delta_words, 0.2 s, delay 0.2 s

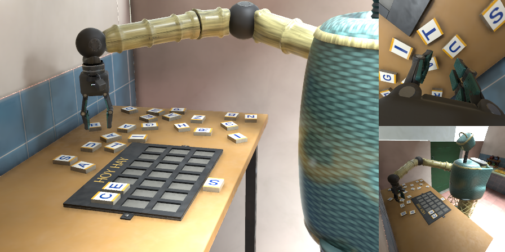R -282 442 1412, 0 100 -1, -99 0 -12, 52. Base. Camera 508, -1 31 95, 100 3 0

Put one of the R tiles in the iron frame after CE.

R left 32 down 6 away 111 tipaway 1 ccw 7 B500500500
